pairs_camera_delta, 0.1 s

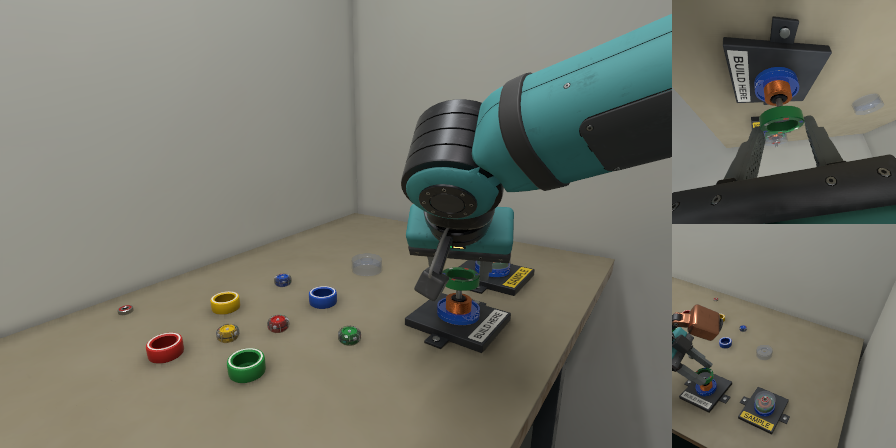R 166 59 543, 27 51 82, -94 -6 34, 48. Base. Camera 300, -4 -96 -28

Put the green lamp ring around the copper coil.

position x=+1 y=+19 z=+6 rotation rx=+0.0 ry=+0.3 rz=+0.0 grip=-7 | base forward=+0 left=+0 turn_left=+0.0
